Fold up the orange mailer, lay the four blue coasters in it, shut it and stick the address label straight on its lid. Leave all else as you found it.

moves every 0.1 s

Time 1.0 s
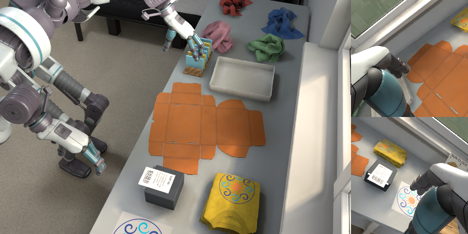C548 R426710394500600500592499462119t521486652i530630654m506630655e301709397 L506707525500600500407500537119t522514652i530370654m506370654e499684644

hold
R500498500 L500498500e500502498
R500493500e501497500 L500492500e501508495
R500486500e502493500 L499486500e500509492
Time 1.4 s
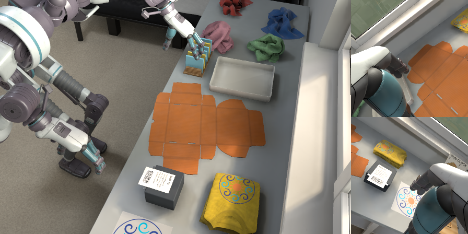C548 R426708394500600500592500462119t521486652i530630654m506630655e301708397 L506705525500600499407500538119t522514652i530370654m506370654e499686644

R500481500e502486500 L499481500e499504492
R499475500e501479500 L500475500500500499500e498497492
R499471500e501476499 L500472500e499494490
R500471500e501474499 L500471500e499492491
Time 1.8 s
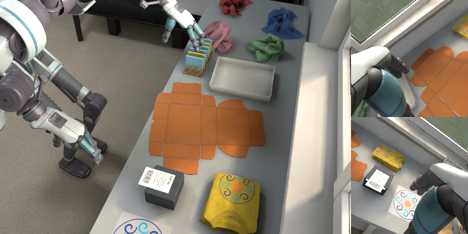C548 R426696394501600500592499462119t521486652i530630654m506630655e302700397 L505694525500600499407501538119t522514652i530370654m506370654e499685640

R501474500500500499500e500475499 L500474500e498490492
R500477500e499478500 L500477499e498489494
R500478500e500479500 L500478499e498488495
R500478500e501479500 L500478500e498487496
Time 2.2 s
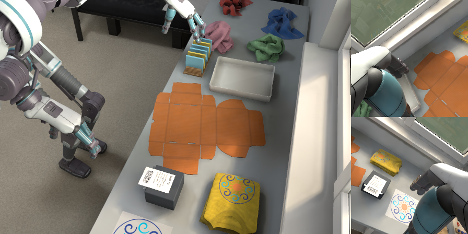C548 R426686394501600500592499462119t521486652i530630654m506630655e302690396 L506683525500600499407501538119t522514652i530370654m506370654e498681637

R500478500e501479500 L500479500e498488496
R500479500e500479500 L500479500e497488496
R500478500e500478500 L500478500e497487496
R500479500e500478500 L500478500e497487496
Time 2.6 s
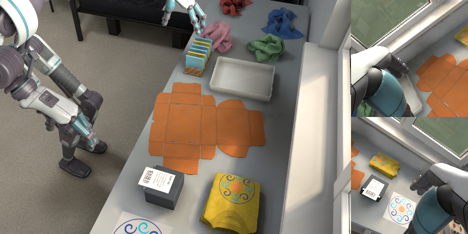C548 R426677394501600500592499462119t521486652i530630654m506630655e302681396 L506674525500600499407501538119t522514652i530370654m506370654e497675635

R500479500e500478500 L500479500e497489495
R500480500e500479500 L500481500e496490495
R500482500e500481501 L500482499e495491495
R500486500500500501500e499484502 L500487499e493493497
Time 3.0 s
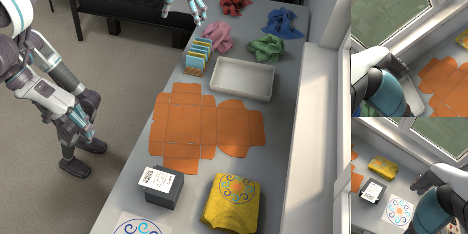C548 R426669394501600500592499462119t521486652i530630654m506630655e302672396 L506666525500600499407501538119t522514652i530370654m506370654e495671633

R500493500 L500493500e494501495
R500499500 L501500500500500501500e497508495
Le500508496
hold
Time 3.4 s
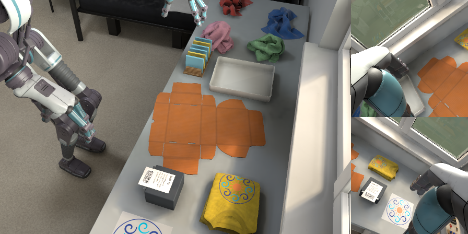C548 R426669394500600500592500462119t521486652i530630654m506630655e302670397 L506666525499600499407499538119t522514652i530370654m506370654e494672631

hold
hold
R500499500
B497495501
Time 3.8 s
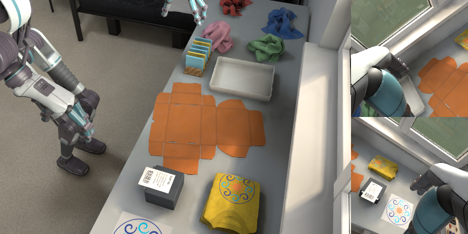C548 R426668394500600500592500462119t521486652i530630654m506630655e302670397 L506666525499600499407500538119t522514652i530370654m506370654e494672631

B494489503
B490482506
B486475508
B483470509
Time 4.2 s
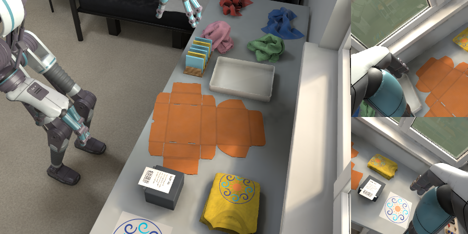C548 R422668390500600500593500464119t521486652i530630654m506630655e298669391 L499666522499600499407500536119t522514652i530370654m506370654e487672629

B481467510
B481465510
B481465510
B481467510
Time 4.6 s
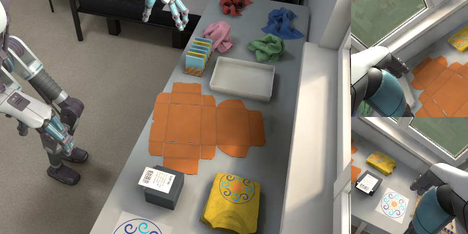C548 R413668381500600500594500466119t521486652i530630654m506630655e290669380 L487666516500600499406500533119t522514652i530370654m506370654e472672622

L500500500 B483469509
B485473508
B488479507
B492486505
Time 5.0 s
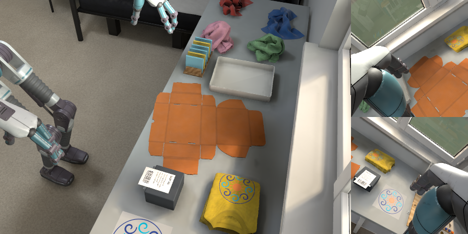C548 R408668375501600500595499469119t521486652i530630654m506630655e284670370 L478665511500600500405500531119t522514652i530370654m506370654e460672617

B496493502
hold
hold
hold
